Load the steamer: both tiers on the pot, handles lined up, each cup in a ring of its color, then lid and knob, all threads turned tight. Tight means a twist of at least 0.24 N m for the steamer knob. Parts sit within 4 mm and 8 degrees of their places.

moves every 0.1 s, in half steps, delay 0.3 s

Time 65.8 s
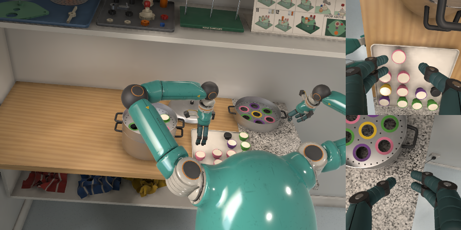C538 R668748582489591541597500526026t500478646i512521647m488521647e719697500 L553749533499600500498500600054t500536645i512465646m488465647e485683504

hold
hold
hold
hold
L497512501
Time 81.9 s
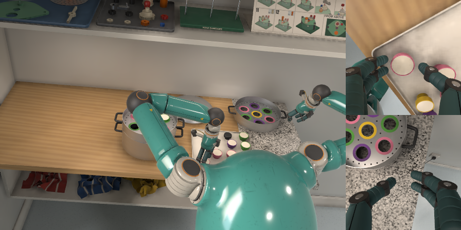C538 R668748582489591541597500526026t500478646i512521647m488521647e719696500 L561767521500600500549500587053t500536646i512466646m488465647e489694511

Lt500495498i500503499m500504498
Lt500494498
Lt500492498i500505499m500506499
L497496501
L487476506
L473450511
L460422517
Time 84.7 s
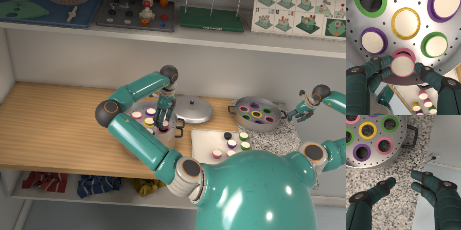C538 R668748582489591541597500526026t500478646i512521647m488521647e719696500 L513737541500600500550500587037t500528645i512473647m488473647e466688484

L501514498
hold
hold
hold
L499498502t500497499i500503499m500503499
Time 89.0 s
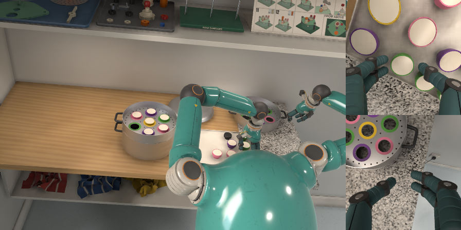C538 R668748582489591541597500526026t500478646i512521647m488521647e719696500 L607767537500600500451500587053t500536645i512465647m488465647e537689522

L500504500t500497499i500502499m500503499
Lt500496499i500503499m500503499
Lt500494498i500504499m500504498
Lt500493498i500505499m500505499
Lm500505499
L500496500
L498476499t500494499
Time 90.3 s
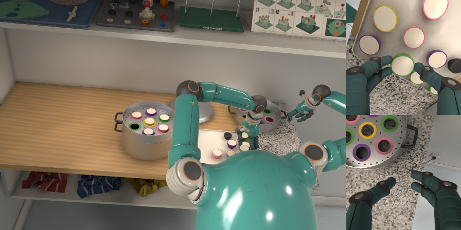C538 R668748582489591541597500526026t500478646i512521647m488521647e719696500 L602757537500600501451500587037t500527645i512473646m488473647e532684521

L381442505
L383444506499502502500
L384444504
L381446505500502500500e413490440
L380452504e420494437
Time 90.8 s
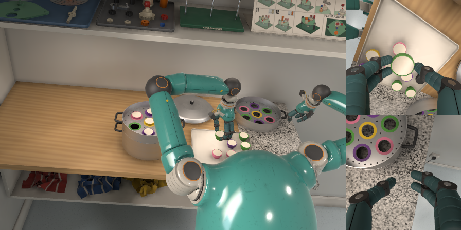C538 R668748582489591541597500526026t500478646i512521647m488521647e719696500 L571741538500600501452500588037t500527645i512473646m488473647e504677512

L374464505499502502500e422506436
L370480507499502502500e427516437
L367494508499502502500e434520437
L369498506499502502500e441520437
L370500504500502500500e447522438
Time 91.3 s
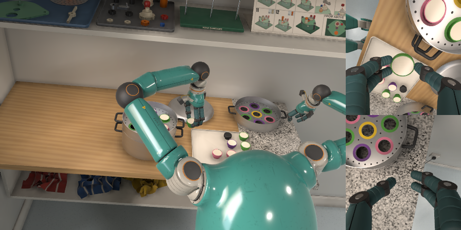C538 R668749582489591541597500526026t500478646i512521647m488521647e719696500 L538729539500600500454500589037t500527645i512473646m488473647e481676496

L370500504500502500500e456522444
L369502506e466520451
L376504506501502503500
L401512504
L431522502
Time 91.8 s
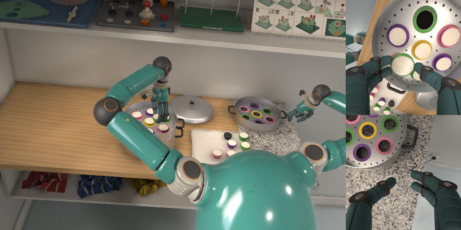C538 R668748582489591541597500526026t500478646i512521647m488521647e719696500 L503728541501600500456501590037t500527645i512473646m488473647e465682479

L462536503
L487542501500500500500
L500528500
hold
hold
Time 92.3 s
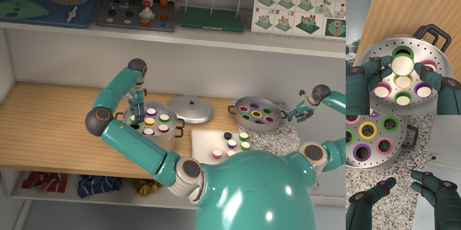C538 R668748582489591541597500526026t500478646i512521647m488521647e719696500 L482735541500600500456500590037t500527645i512473646m488473647e460686471

hold
L500500500
L500506500
L500516500
L500522500
L500524500
L500518500
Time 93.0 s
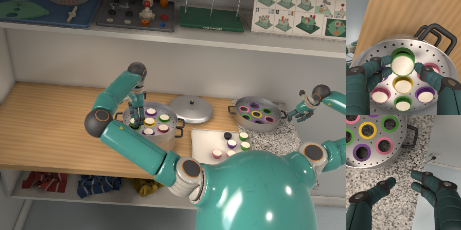C538 R668748582489591541597500526026t500478646i512521647m488521647e719696500 L483738541500600500456500590037t500527645i512473646m488473647e460688471

hold
L500502500
hold
hold
R485502490498500499500t500492500i500508500m500507500 L500498500t500497499i500502499m500503499
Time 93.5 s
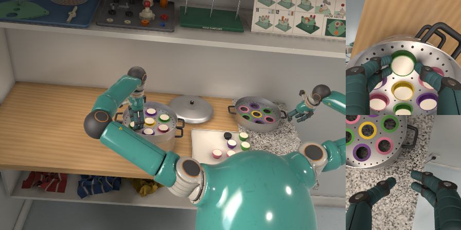C538 R668748582489591541597500526026t500478646i512521647m488521647e719696500 L483742541500600500456500590037t500527645i512473646m488473647e459689471

R468504476497500498500t500486500i500514500m500514500 Lt500501500i500501500m500501500
R450506464494498498500 L500498500t500502500i500498500m500498500
R436508455492498497500 L500498500t500502500i500497500m500497500
R426510448491498496500 L500494500t500503500i500496500m500495500
R420510447489498498500 L500488500t500506500i500494500m500494500
R418512443488498497500 L502472501
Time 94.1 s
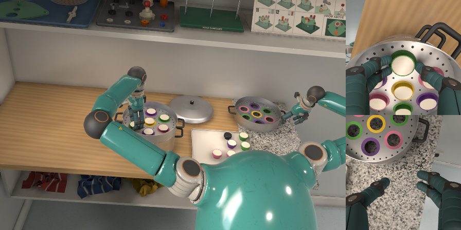C538 R660749576490592538596499527050t500466646i512533647m488533647e719695502 L483742541500600500456500590040t500529645i512472646m488472647e459689471

R418512443488498497500 L503458502500504500500t500504500
R416512442489498498500 L513456506503518502500e509478504
R416512442489498498500e447474568 L521464509508534503500e508482503
R418510443489498498500 L528470512511550505500
R416510442489498498500 L532474514514562507500
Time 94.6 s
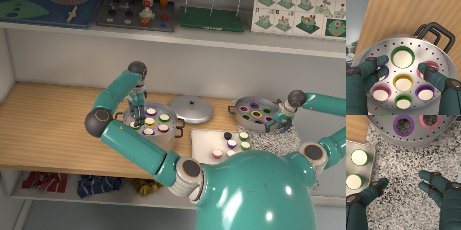C538 R638753561493596528596499528054t500464646i512535647m488535647e712692515 L483735542500600500459500591052t500535645i512466646m488466647e460688471

R418512443489498498500 L533474515515568510500
R416512442489498498500 L534476513516570513500
R416512442488498497500e400476563 L536478514514568514500
R416512442488498497500e391476555 L535480516513566516500
R418510443489498498500e391482545 L533480515511566519500
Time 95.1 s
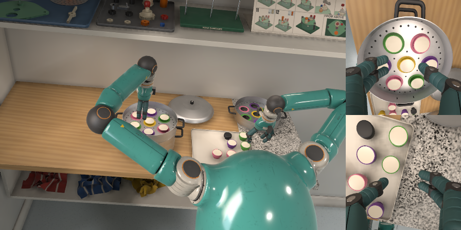C538 R616756545495598519595499530054t500464646i512535647m488535647e694686534 L491727546497599513510487599053t500536645i512466646m488466647e461685472

R416510442488498499500e389488537 L536480514511566519500
R416512442488498499500 L536478514512566522500
R418512443489496498500 L536478514511564524500
R425512447489498498500 L533480515509562526500e509488508
R436510455491498499500 L530482513509556523500
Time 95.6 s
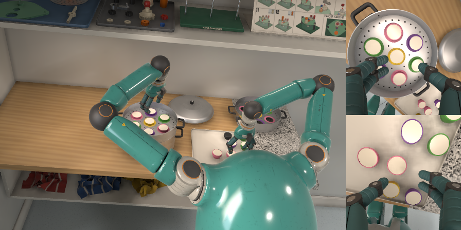C538 R594759529498600508595499532054t500464646i512535647m488535647e665680548 L501721550493596528568484572053t500536645i512466646m488466647e463683474

R451506465493498500500 L525486509508544520500
R466504475 L517490507504530515500
R482502488497500501500 L509494504502516508500
L503498502
R500500500
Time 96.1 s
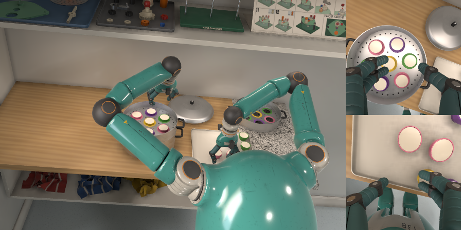C538 R577761517500600501594500534054t500464646i512535647m488535647e640681551 L508717553489591540595498530053t500536645i512466646m488466647e465681477

hold
hold
B499497502
B498492506
B497487510
B496481513
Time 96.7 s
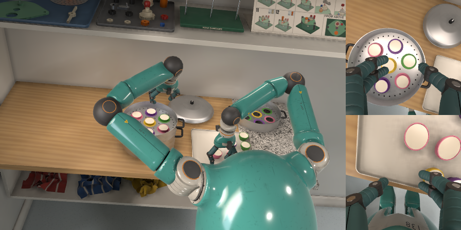C538 R575761516500600500594500534054t500464646i512535647m488535647e637682551 L509716554489591541597500526053t500536645i512466646m488466647e465681478

B495476517
B495472520
B494469523
B493466525
B493465526
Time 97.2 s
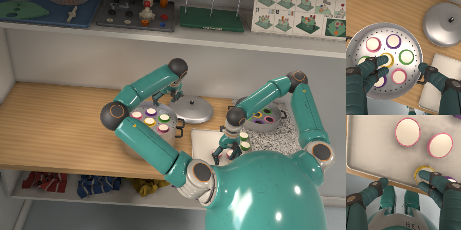C538 R581761516500600500592500538054t500464646i512535647m488535647e641682554 L513716550487591540595500530053t500536645i512466646m488466647e472681473

B493463527
B493464526
B493465526
B493466525
B494469523
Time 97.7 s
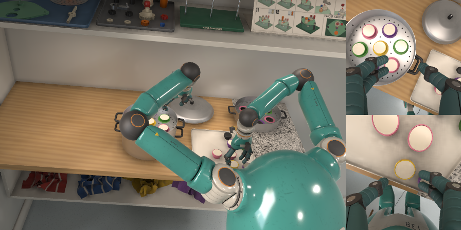C538 R593761516500600500588500547054t500464646i512535647m488535647e648682560 L522716544483591539592500539053t500536645i512466646m488466647e488681464

B494472520
B495476518
B496480514
B497485511
B498491506
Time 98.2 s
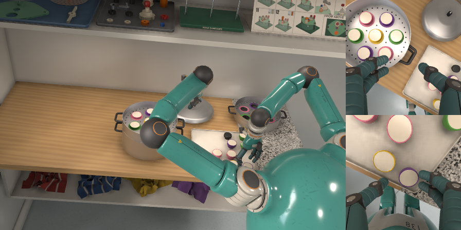C538 R604761518500600500584500555054t500464646i512535647m488535647e655682566 L531716540480591537588500547053t500536645i512466646m488466647e505681456

hold
hold
hold
hold
hold
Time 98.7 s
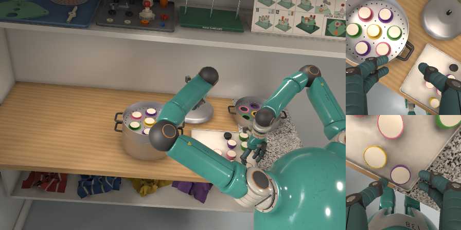C538 R608761519500600500582500557054t500464646i512535647m488535647e658682568 L534716538479591536587500550053t500536645i512466646m488466647e511681454

R497514498
R493528493
R494530494
R497522498
R500512500
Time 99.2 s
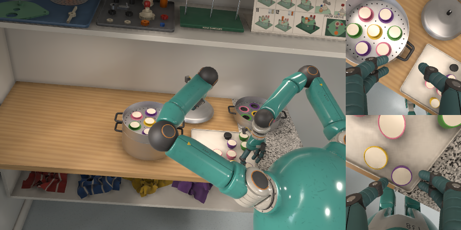C538 R607763518500600500582500557054t500464646i512535647m488535647e658682568 L534716538479591536587500550053t500536645i512466646m488466647e511681454

hold
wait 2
R499502502t500509500i500491500m500491500
R497506501t500513500i500488500m500488500
Ri500488500m500488500
Rt500504499i500497499m500497499
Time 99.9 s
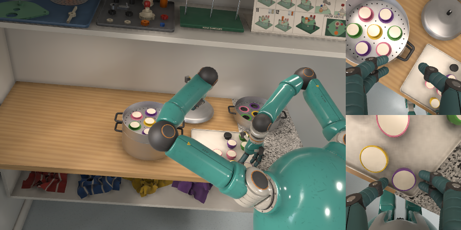C538 R607767518500600500582500557054t500464646i512535647m488535647e655685569 L534716538479591536587500550053t500536645i512466646m488466647e511681454

Rt500506497i500496498m500495498
R500500500t500507497
Rt500508498i500494499m500494499
R500494500
R502476501
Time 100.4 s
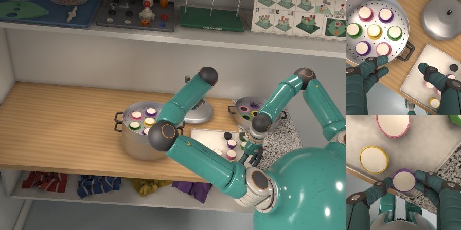C538 R606768518500600500582500557038t500472646i512527647m488527647e655686569 L534716538479591536587500550053t500536645i512466646m488466647e511681454

R503458507
R512454529500504500500
R520460557500510500500
R531470588500516500500e590492519
R538478609500520500500e605500519
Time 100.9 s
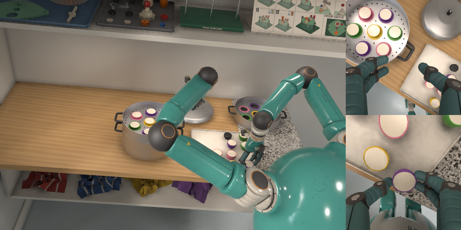C538 R607763518500600500582500557037t500473646i512527647m488527647e657684569 L534716538479591536587500550053t500536645i512466646m488466647e511681454

R541482619501522498500e605506515
R543484623501522498500e598510508
R543484620500520500500e588512501
R543484620500522500500e576514498
R543488620501522498500e561510495
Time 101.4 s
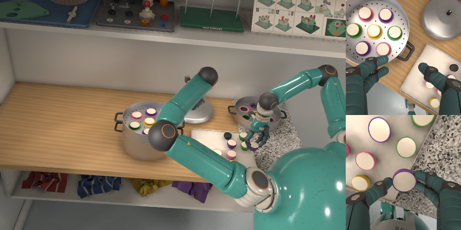C538 R615755542500600500590500544037t500473646i512527647m488527647e681682573 L534716538479591536587500550053t500536645i512466646m488466647e511681454

R543492620501522498500
R541496616501522498500
R538502612500520500500
R531514588502514501500
R523526563503508499500
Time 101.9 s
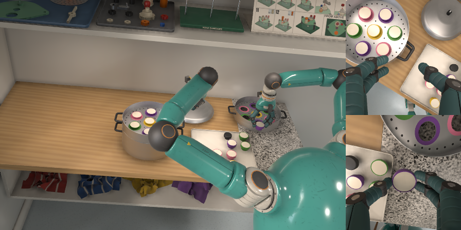C538 R627752575500600499597500525037t500473646i512527647m488527647e700686573 L534716538479591537587500550053t500536645i512466646m488466647e511681454

R511536531
R501540510
R498528499
hold
hold
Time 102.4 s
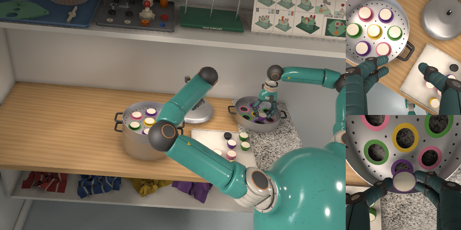C538 R634756595500600500599500514037t500473646i512527647m488527647e704691573 L534716538479591536587500550053t500536645i512466646m488466647e511681454

hold
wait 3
R499500502
hold
hold
hold
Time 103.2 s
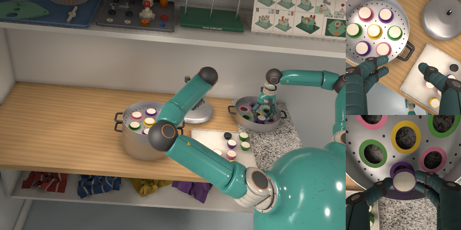C538 R634760595500600500599500514037t500473646i512527647m488527647e704692574 L534716538479591536587500550053t500536645i512466646m488466647e511681454

R496508499
R492518502
R494524501
R499524502
R500516500
hold
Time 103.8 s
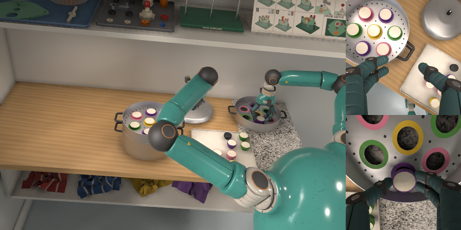C538 R633762596500600500599500514037t500473646i512527647m488527647e702693574 L534716538479591536587500550053t500536645i512466646m488466647e511681454

hold
Rt500505499i500495499m500495499
R500498500t500502500i500498500m500498500e499490497
Rt500499500i500501500m500501500e499490497
R500498500t500498500i500502500m500502500
R500494500t500497500i500504500m500504500
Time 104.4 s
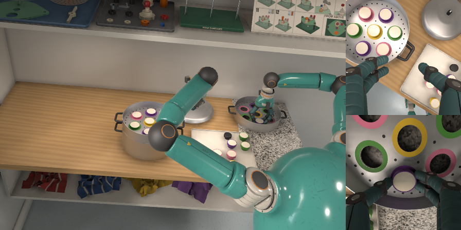C538 R633765596500600500599500514037t500473646i512527647m488527647e702694575 L534716538479591536587500550053t500536645i512466646m488466647e511681454

R500488500t500496500i500505500m500505500
R501474498t500493500i500506500m500506500
R499462494
R488462478
R477470456t500499500
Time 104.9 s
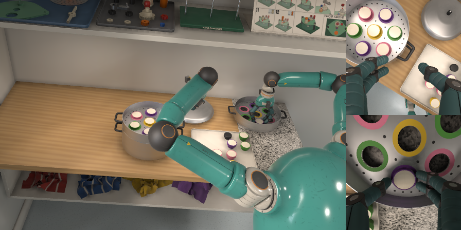C538 R633764596500600500599500514045t500469646i512531647m488531647e702692574 L534716538479591536587500550053t500536645i512466646m488466647e511681454

R461482428
R452492410
R446500401
R443504397e443484503
R443508395e435480500
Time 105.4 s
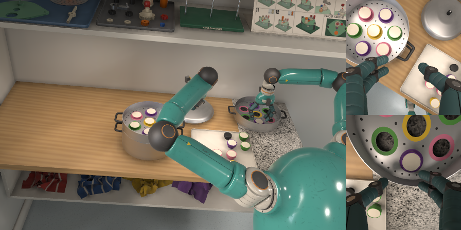C538 R628756586500600500599500514054t500464646i512535647m488535647e700689574 L534716538479591536587500550053t500536645i512466646m488466647e511681454

R444510393
R444512396499498502500
R444514396
R444512396
R444512396500500500500e400488474
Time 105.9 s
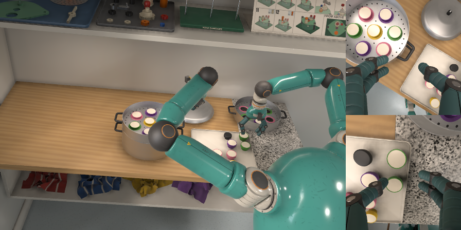C538 R613757559500600500599500514054t500464646i512535647m488535647e683685574 L534716538479591536587500550053t500536645i512466646m488466647e511681454

R446512401e404486467
R452512410
R464508431499500502500
R474504452
R487502477
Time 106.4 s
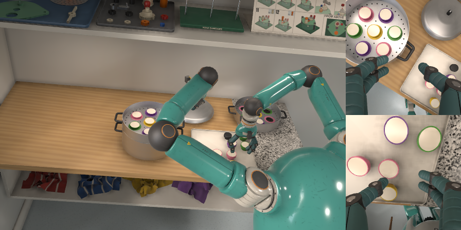C538 R598760531500600500599500515054t500464646i512535647m488535647e658683569 L534716538479591536587500550053t500536645i512466646m488466647e511681454

R496502492
hold
hold
hold
R496512499
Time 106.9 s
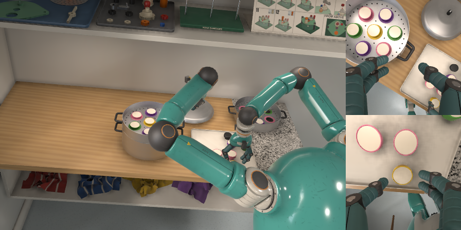C538 R592761520500600500599500515054t500464646i512535647m488535647e647683564 L534716538479591536587500550053t500536645i512466646m488466647e511681454

R493522500
R494526501
R497522501
R500512500
R500504500
hold
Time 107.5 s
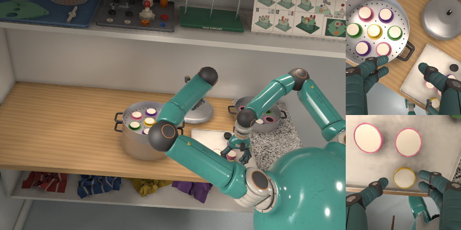C538 R591765520500600500599500515054t500464646i512535647m488535647e646685564 L534716538479591536587500550053t500536645i512466646m488466647e511681454

hold
R500502500t500505500i500495500m500495500
R500504500t500512500i500488500m500487500
Rt500513500i500487500
Rt500504499i500497499m500496499
Rt500506497i500496498m500496498
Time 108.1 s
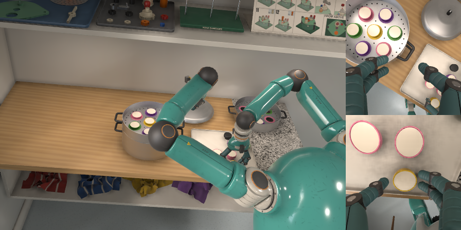C538 R591767520500600500599500515049t500466646i512533647m488533647e645686564 L534716538479591536587500550053t500536645i512466646m488466647e511681454

Rt500507497i500495498m500495498
Rt500508498i500494499m500494499
R500496500
R501476503
R503456509
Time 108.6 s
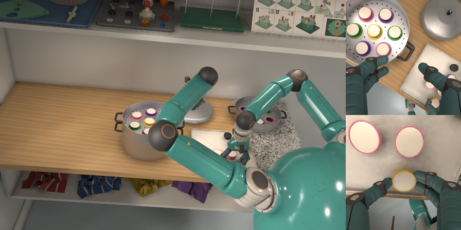C538 R591767520500600500599500515037t500473645i512527646m488527647e645686564 L534716538479591536587500550053t500536645i512466646m488466647e511681454

R514452533
R528460562
R542470593e585490530
R553480612
R554484620
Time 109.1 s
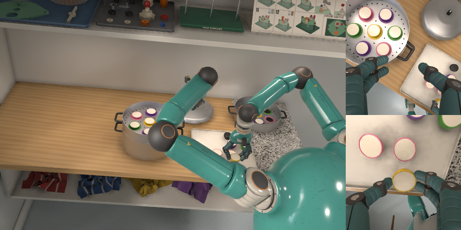C538 R593759525500600500599500515037t500473645i512527647m488527647e650683565 L534716538479591537587500550053t500536645i512466646m488466647e511681454

R554486620
R554484620
R555484623501502498500e578508506
R553488622e568508502
R554492620e555510501
